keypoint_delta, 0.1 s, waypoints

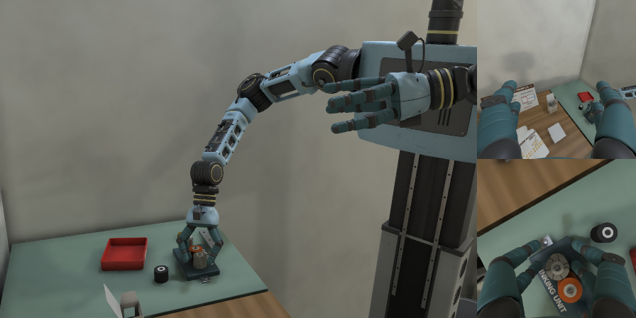R -81 568 952, -5 91 -41, -99 0 12, 45, tips 18 -31 131, 19 30 131, -19 30 131, -19 -31 131. L 155 108 642, -96 22 14, 14 -3 99, 112, tips 19 66 131, 19 -66 131, -19 -66 131, -19 66 131. Camera 620, 1 30 95, 100 -4 0

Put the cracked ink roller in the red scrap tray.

R500500500489501500510501498t500505500i500494499m500494499r500506499 L500500500501500500500500500
